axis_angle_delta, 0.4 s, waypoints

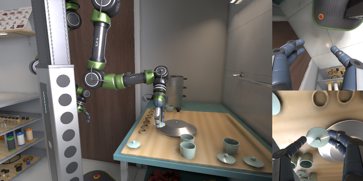R 191 -455 878, 1 0 -100, 88 47 1, 53, tips 0 -36 145, 12 34 146, -12 34 147. L 107 219 711, 15 0 -99, -99 0 -15, 64, tips 0 41 145, 12 -40 146, -12 -40 146. Base. Camera -374 -878 1163, 69 70 -18, 71 -70 -1

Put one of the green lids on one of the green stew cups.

right position: 14.3 6.9 3.6; rotation: 0.01 0.00 1.00 31.2; gripper: 3.8; thumb: 0.0 0.7 -0.1; index: 0.0 -0.5 -0.1; middle: 0.0 -0.5 -0.1
left position: 0.0 0.0 0.0; rotation: -0.59 0.81 0.02 0.1; gripper: 6.4; thumb: 0.0 0.0 0.0; index: 0.0 0.0 0.0; middle: 0.0 0.0 0.0
base: 0.0 0.0 0.0
